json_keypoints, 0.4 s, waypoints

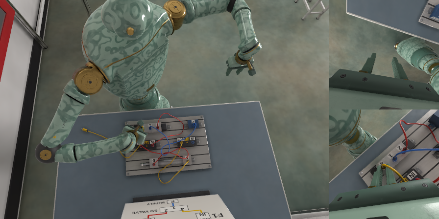R 279 -189 891, -20 53 -83, 93 36 1, 12. L 420 342 1019, 1 0 -100, -58 -81 0, 46. Base. Camera 535 -291 1904, -23 25 -94, 70 72 2
{"right": {"points": [302.2, -252.2, 990.2, 264.0, -194.7, 890.8, 293.5, -183.4, 891.0]}, "left": {"points": [418.4, 342.0, 1139.0, 400.7, 315.0, 1018.9, 438.9, 368.3, 1019.1]}, "base": [0.0, 0.0, 0.000]}

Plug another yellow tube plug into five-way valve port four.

{"right": {"points": [302.7, -252.3, 986.6, 269.8, -192.6, 887.3, 288.5, -185.5, 887.4]}, "left": {"points": [418.4, 342.2, 1138.9, 400.7, 315.2, 1018.8, 438.8, 368.5, 1019.1]}, "base": [-0.1, 0.0, 0.000]}
